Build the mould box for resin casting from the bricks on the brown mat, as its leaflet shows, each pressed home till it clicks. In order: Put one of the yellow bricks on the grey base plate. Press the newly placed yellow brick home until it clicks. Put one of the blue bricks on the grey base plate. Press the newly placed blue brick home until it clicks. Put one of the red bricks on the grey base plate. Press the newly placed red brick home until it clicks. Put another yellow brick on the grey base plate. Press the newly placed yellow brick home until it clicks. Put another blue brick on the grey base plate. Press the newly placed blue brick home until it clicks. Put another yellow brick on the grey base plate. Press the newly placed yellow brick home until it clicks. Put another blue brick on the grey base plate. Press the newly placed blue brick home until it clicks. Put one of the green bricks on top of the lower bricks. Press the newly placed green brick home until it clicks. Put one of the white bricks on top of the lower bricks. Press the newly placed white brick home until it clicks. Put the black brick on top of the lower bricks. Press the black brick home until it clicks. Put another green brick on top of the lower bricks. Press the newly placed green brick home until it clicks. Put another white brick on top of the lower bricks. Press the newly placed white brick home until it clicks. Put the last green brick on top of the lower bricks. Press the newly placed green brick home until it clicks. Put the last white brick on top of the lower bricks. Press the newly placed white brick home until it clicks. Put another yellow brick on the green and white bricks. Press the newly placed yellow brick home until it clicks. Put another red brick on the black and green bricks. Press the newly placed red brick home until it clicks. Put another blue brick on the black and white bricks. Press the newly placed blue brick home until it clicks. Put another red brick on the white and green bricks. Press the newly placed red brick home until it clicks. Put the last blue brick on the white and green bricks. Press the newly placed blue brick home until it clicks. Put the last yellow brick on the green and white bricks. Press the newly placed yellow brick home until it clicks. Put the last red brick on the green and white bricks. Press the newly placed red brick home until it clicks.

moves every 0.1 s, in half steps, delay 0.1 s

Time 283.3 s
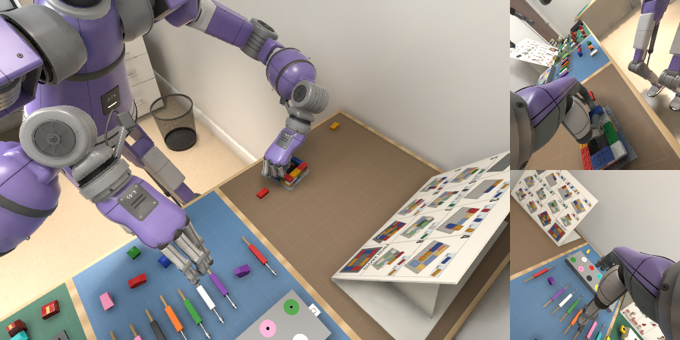C548 R464608308500600500586500449096t515488623i521606624m504606625r487607622e383587282 L509659387505600495570500571004t519467606i519441608m507455563r490457555e497605471

L500494500
hold
L500496500
hold
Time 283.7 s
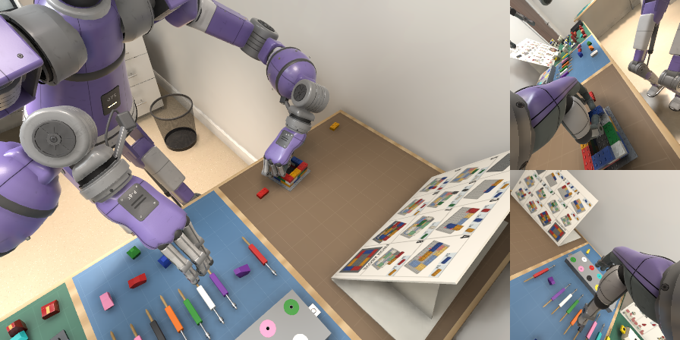C548 R464608308500600500586500449096t515488623i521606624m504606625r487607622e383587282 L509658387505600495570500571004t518467606i519441608m507455563r490457555e497605471

hold
L502500500502494501500
L504502499503490503500
L501504498503492503500
L500508498
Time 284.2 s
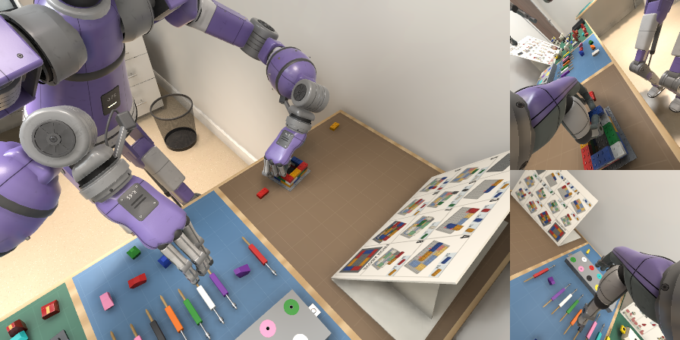C548 R464608308500600500586500449096t515488623i521606624m504606625r487607622e383587282 L509658387504600496567500574004t518467606i519441608m507455563r490457555e497605471

L500508500
hold
L500500502
L500494502
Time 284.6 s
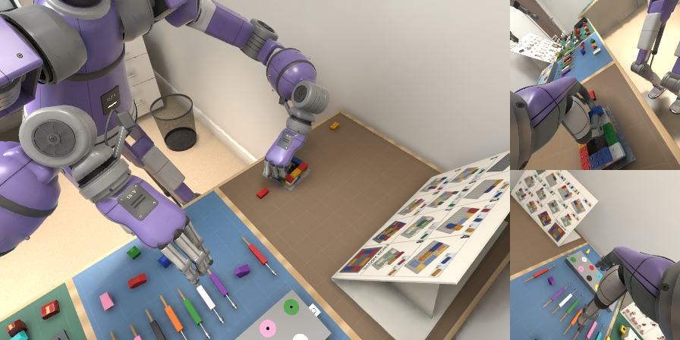C548 R464608308500600500586500449096t515488623i521606624m504606625r487607622e383587282 L509659387503600497567500574004t518467606i519441608m507455563r490457555e497605470

hold
L500496500
hold
hold
L501500498500502500500
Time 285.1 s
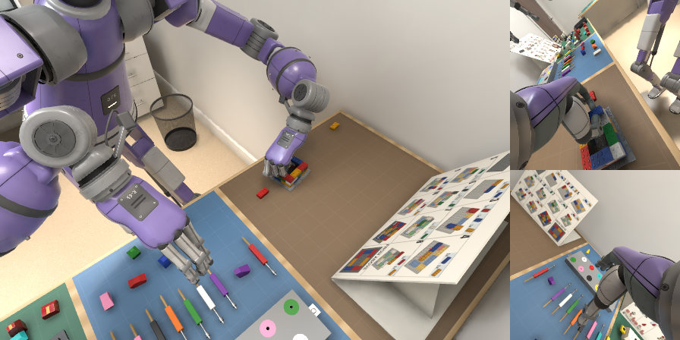C548 R464608308500600500586500449096t515488623i521606624m504606625r487607622e383587282 L509658387503600497567500574004t518467606i519441608m507455563r490457555e497605471

L501502498
L501506498
L500508500
L500508500
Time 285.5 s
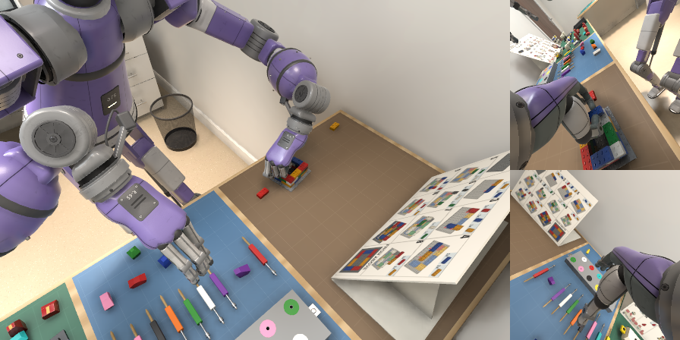C548 R464608308500600500586500449096t515488623i521606624m504606625r487607622e383587282 L510659387503600497568500574004t518467606i519441608m507455563r490457555e497605470

L500506500
L500500500
L500494500
L500494500
hold
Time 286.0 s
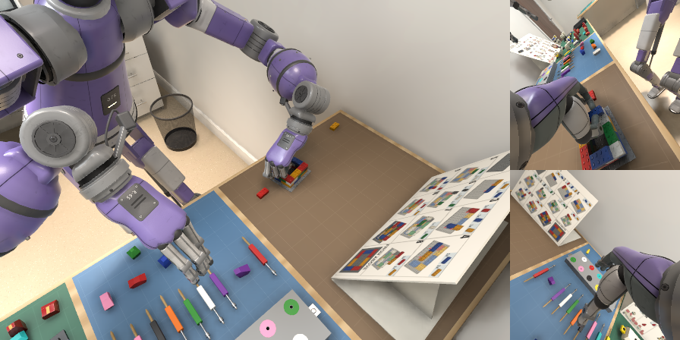C548 R464608308500600500586500449096t515488623i521606624m504606625r487607622e383587282 L509659387503600497568500574004t518467606i519441608m507455563r490457555e497605470

hold
hold
L500504500t500496498i500504498
L500506500t501500500i500501500
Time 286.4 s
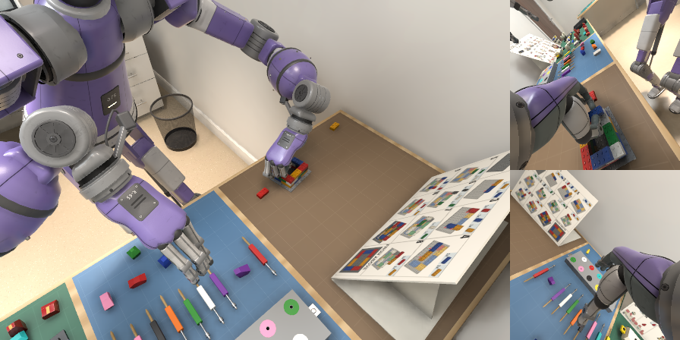C548 R464608308500600500586500449096t515488623i521606624m504606625r487607622e383587282 L510658387503600497568500574004t518467606i519441608m507455563r490457555e497605470

Lt500501500i500499500
L500498500t500502501i500498500
L500486500t500503501i500498500
L500474500t500503501i500498500
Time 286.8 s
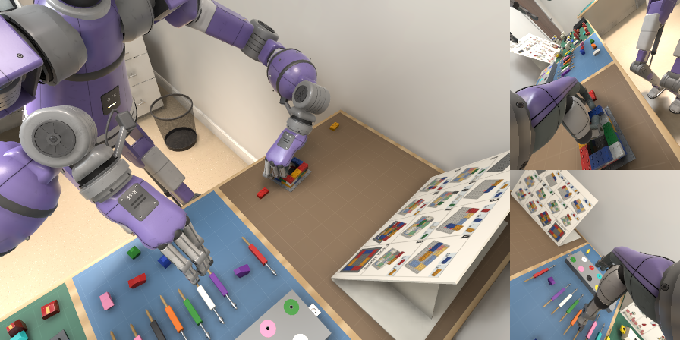C548 R464608308500600500586500449096t515488623i521606624m504606625r487607622e383587282 L509659387503600497568500574007t518469607i518439608m507455563r490457555e497605470

L500478500t500502499i500498500m500500501r500501501
Lt499500499m500501505r500502505
Li499499500m500502507r500502508
Lm500501507r500502508
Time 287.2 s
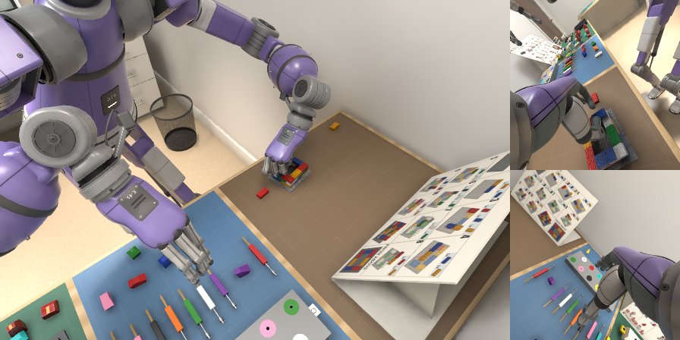C548 R464608308500600500586500449096t515488623i521606624m504606625r487607622e383587282 L509655387503600497567500574009t518471606i518436608m507456567r490459560e497604470

L500500500500494500500t500497500i500503500m499500507r500501506
L500500502500456502500t500498499i500502499
L501500504500416502500t500496498i500504498m500500501r500499500
L499500504500396502500t500498500i500501500m500500501r500500501
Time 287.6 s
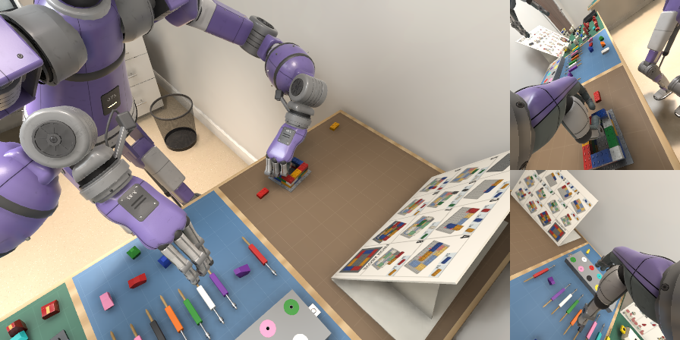C548 R464608308500600500586500449096t515488623i521606624m504606625r487607622e383587282 L510655387503600498552500586006t518468606i518438608m506457574r490460566e496604473

L499500504499390502500t500499500i500502500m500499500r499500500
L499498502499392502500t500501501i500500501m500500501r500500501
L500498502499394502500t500501500i500501500
L500498502499392502500m500500501
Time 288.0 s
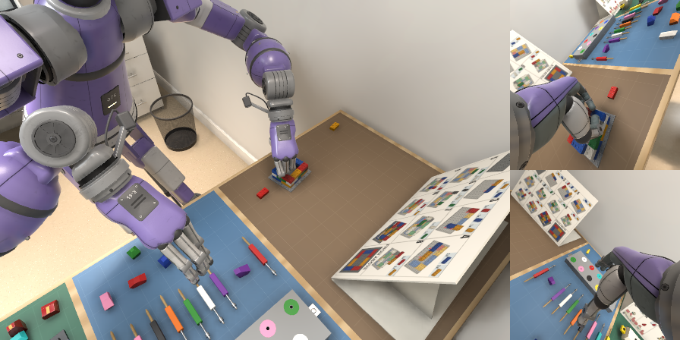C548 R464608308500600500586500449096t515488623i521606624m504606625r487607622e383587282 L509655388501600501469500595004t518467606i518439608m506457574r490459566e486606483

L501500504499390502500t500499500i500502499
L501498504498420500500t501496499i501504498m500500498r500500498
L500500502500462500500t500499500i500500501m500499500r500501500
Li500499501
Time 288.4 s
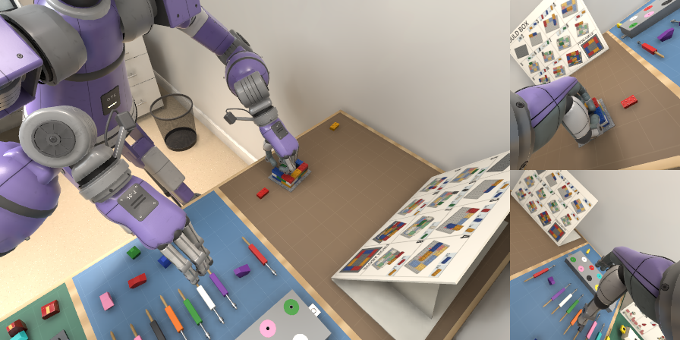C548 R464608308500600500586500449096t515488623i521606624m504606625r487607622e383587282 L509655388500600499424500565001t518465605i519442607m506457573r490460565e477617478

Lm500500501r500500501
hold
hold
L500500498
hold
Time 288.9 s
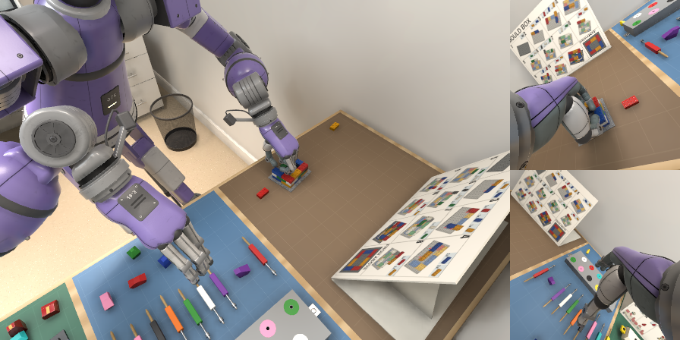C548 R464608308500600500586500449096t515488623i521606624m504606625r487607622e383587282 L509655388500600500424500565003t518466606i518440608m506457574r490460566e477618478

hold
hold
L498506500
L498514500
L498526500
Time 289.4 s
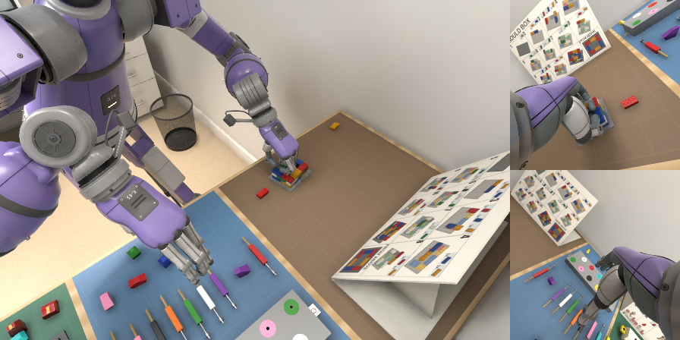C548 R464608308500600500586500449096t515488623i521606624m504606625r487607622e383587282 L509656388500600500424500565003t518466606i518440608m506457574r490460566e476618478

L498534500
L497534503t500500501
L495536503i499498503
Lt500501502i499498502
